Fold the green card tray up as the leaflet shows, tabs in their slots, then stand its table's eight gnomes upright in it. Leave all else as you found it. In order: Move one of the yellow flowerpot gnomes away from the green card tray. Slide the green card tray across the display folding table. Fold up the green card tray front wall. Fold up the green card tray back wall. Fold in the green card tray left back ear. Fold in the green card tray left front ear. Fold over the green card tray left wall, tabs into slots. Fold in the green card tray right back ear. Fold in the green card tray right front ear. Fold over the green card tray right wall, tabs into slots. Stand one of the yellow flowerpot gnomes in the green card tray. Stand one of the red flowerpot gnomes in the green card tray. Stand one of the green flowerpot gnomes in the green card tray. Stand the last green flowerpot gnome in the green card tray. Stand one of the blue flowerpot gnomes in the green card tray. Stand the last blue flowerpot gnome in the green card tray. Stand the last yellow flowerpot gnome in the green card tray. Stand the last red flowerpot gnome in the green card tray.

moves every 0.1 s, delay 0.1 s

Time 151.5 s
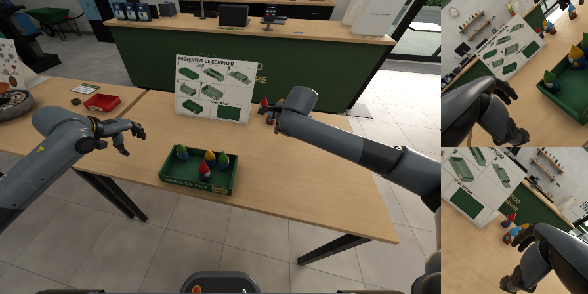C548 R560611384502599510521490597062t516508624i527586625m506586625r484586621e610569282 L422609352504599510463510408062t517493624i527414625m506414624r484413621e378585244 E500548

R549501527e502494500
R549501527
R549501527
R549501527
R549501528
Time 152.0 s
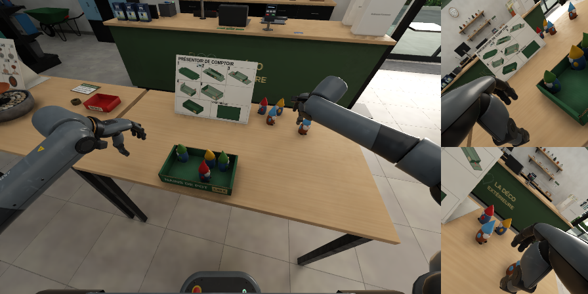C548 R586611398502599510521490597062t516508624i527586625m506586625r484586621e610566283 L422609352504599510463510408062t517493624i527414625m506414624r484413621e378585244 E500548

R547501526
R530501517500500499500
R510500506
hold
hold
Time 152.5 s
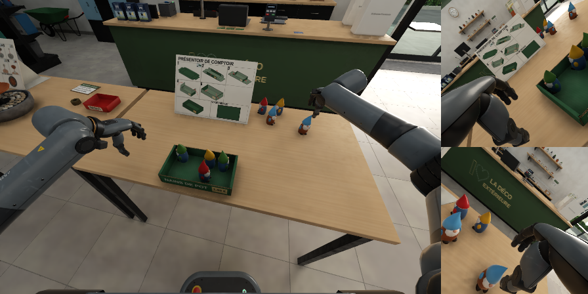C548 R605612408502599510520490597062t516508624i527586625m506586625r484586621e605565289 L421609351504599510463510408062t517493624i527414625m506414624r484413621e378585244 E500548

hold
hold
R500501501
hold
hold
